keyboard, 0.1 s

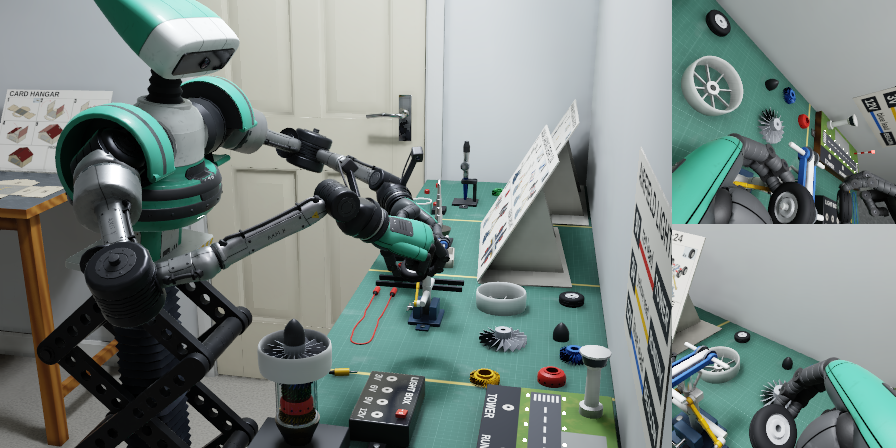R 122 465 1269, 12 87 48, 99 -12 -3, 41, tips 15 18 124, 23 75 125, 6 73 125, -10 43 56, -22 41 51. L 138 465 1442, -29 3 -96, -82 -53 23, 41, tips 14 -18 124, 24 -74 125, 7 -74 124, -10 -43 56, -22 -42 51. Base. Camera 617, -1 29 96, 100 2 0

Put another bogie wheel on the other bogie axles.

R> x15 L> a1 s2 x15
